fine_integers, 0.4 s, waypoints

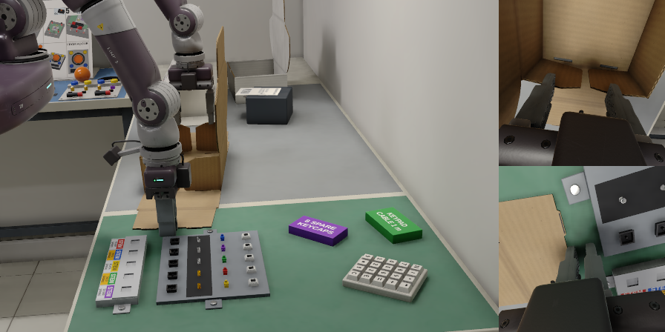R 452 -291 12, 0 0 -100, 1 -100 0, 12. L 459 120 88, 1 0 -100, -100 2 -1, 66. Base. Camera 644 -1332 513, -4 94 -35, 100 3 -4
45157,-29105,1207,31386,184,28,1189,45949,12050,8763,-21948,22390,-47,6572,0,0,0

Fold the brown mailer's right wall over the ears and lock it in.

45208,-28744,2154,31407,182,18,1272,45669,12001,8011,-22007,22448,18,6619,-1,4,1
